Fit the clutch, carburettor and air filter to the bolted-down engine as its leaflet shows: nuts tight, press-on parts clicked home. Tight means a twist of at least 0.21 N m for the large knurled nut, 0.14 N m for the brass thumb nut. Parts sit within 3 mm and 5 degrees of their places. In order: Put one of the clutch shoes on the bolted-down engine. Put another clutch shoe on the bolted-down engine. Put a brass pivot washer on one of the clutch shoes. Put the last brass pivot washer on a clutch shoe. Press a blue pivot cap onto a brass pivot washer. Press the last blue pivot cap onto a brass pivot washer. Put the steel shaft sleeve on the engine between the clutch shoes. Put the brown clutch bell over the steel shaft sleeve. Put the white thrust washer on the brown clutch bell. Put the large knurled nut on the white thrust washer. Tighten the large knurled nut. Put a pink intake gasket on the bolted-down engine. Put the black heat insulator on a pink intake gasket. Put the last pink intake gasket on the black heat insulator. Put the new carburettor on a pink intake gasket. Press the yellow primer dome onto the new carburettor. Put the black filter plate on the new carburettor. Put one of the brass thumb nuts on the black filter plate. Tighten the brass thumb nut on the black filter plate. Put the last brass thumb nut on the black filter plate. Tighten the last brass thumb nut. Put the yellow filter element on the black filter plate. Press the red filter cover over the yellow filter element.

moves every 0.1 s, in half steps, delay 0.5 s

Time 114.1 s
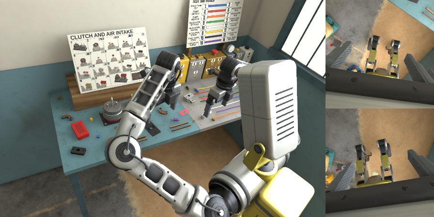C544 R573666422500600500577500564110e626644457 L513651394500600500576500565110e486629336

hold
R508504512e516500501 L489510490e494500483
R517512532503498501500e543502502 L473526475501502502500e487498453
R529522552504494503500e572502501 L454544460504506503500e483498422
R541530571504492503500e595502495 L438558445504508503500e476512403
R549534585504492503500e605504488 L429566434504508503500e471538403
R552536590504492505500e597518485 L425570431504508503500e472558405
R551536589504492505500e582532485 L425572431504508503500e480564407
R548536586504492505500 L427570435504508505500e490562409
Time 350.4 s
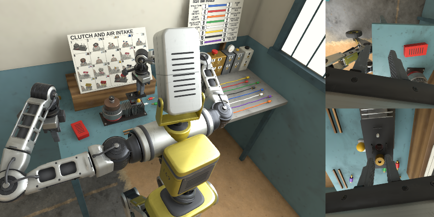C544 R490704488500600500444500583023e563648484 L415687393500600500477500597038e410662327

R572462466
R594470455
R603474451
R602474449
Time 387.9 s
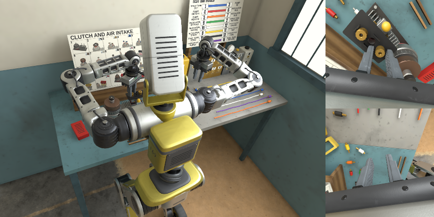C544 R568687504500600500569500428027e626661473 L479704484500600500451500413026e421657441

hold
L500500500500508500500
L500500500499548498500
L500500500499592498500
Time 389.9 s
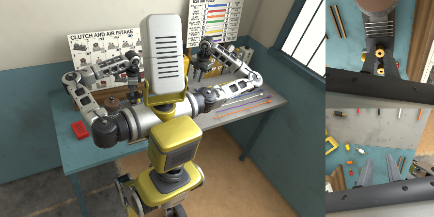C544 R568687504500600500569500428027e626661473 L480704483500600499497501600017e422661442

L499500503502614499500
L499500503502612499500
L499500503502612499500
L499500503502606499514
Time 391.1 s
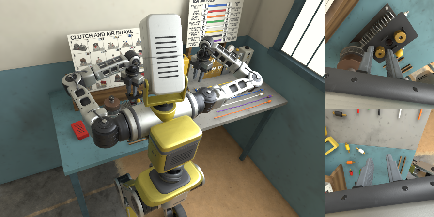C544 R568687504500600500569500428027e626661473 L480704484500600500586500449025e422662442

L500500500500386500500
L500500500500386500500
L500500500500386500500
L500500500500386500500
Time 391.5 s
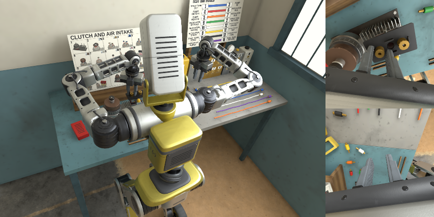C544 R568687504500600500569500428027e626661473 L480704484500600500600500493025e422662442

L500500500500386500500
L500500500500388500500
L500500500500388500500
L500500500498386501500
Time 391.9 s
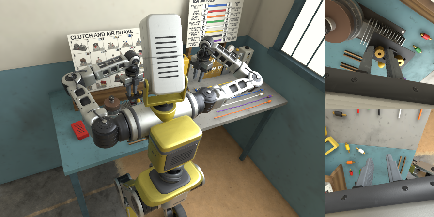C544 R568687504500600500569500428027e626661473 L480704484500600500570500571025e422661442

L500500500498386501500
L500500500501386502500
L500500500501386502500
L500500500500386500500
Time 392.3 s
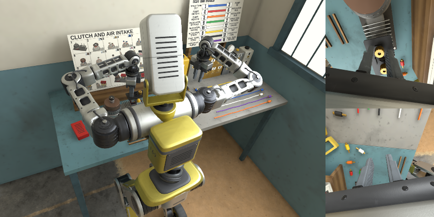C544 R568687504500600500569500428027e626661473 L480704484501600500492500600025e422661442

L500500500500386500500
L500500500500388500500
L500500500500388500500
L500500500500386500500
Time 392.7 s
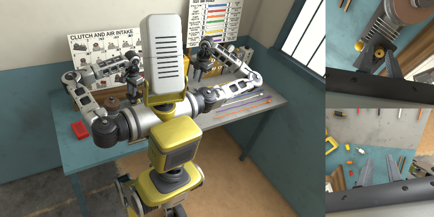C544 R568687504500600500569500428027e626661473 L479704484500600500419500558025e422660442

L500500500500386500500
L500500500500394500500
L500500500500434500500
hold
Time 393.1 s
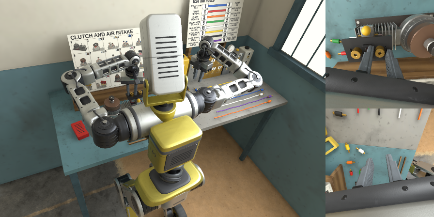C544 R568687504500600500569500428027e626661473 L480704484500600500403500477025e422659442

hold
L500500500498500501500
hold
L500500500500500500500
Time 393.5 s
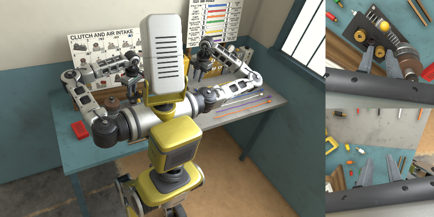C544 R568687504500600500569500428027e626661473 L479704484500600500448500414025e421658441

L500500500500500500474
hold
hold
hold
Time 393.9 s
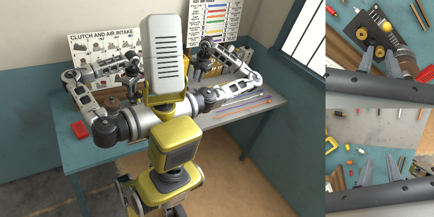C544 R568687504500600500569500428027e626661473 L479704484500600499452499412025e421657442

L500500500500508500500
L500498500502548499500
L502496499502590499500
L502494499502608499500
L502494499500610500500
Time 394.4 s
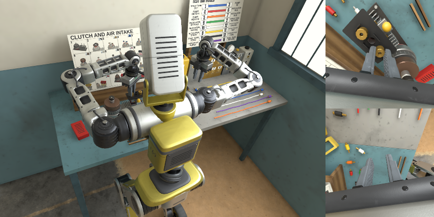C544 R568687504500600500569500428027e626661473 L479704483500600499452499412018e422657442

L500494500500612500500
L500494500500612500500
L500494500500612500500
L500494500500612500500
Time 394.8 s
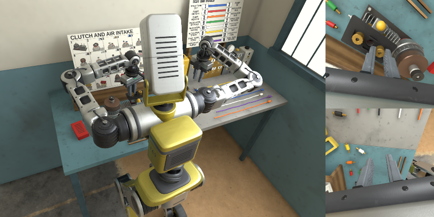C544 R568687504500600500569500428027e626662473 L479704484500600500425500434018e421658442

L500494500500612500500
L500494500500612500500
L498494501500612500500
L498494501500612500500
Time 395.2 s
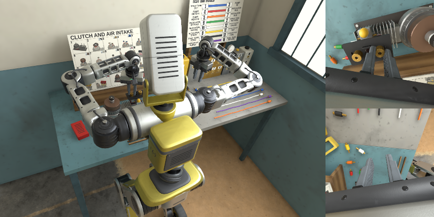C544 R568687504500600500569500428027e626662473 L480704484500600500401500513018e422659442

L498494501500610500500
L498494501502610499500
L498494501502612499500
L498494501500614500500
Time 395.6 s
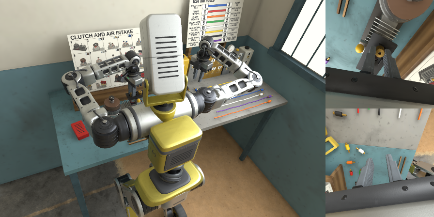C544 R568687504500600500569500428027e626661473 L480704484500600500436500577018e422660442

L499494503501614502500
L501496502501612502500
L500498500500612500500
L500498500499614498500
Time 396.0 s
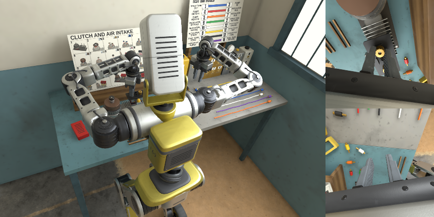C544 R568687504500600500569500428027e626661473 L480705483500600500524500597018e422661442

L500498500500614500500
L500500500500604500500
L499500498500566500500
L499500498500524500500
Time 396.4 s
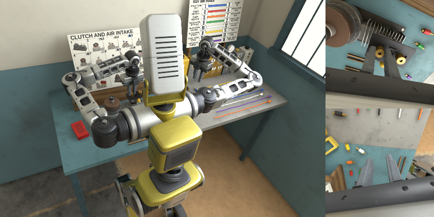C544 R568687504500600500569500428027e626661473 L479704484500600500589500546018e422661442

hold
hold
L500500500500500500515
L500500500500500500509
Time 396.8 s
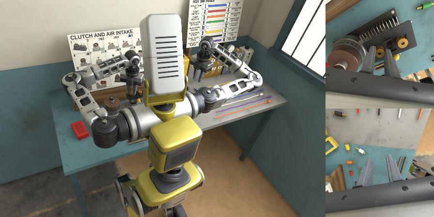C544 R568687504500600500569500428027e626661473 L480704484500600500594500465018e422662442

hold
hold
R498498501 L496496497500498500500
R486486509502508499500 L488480488500490500500e485468487
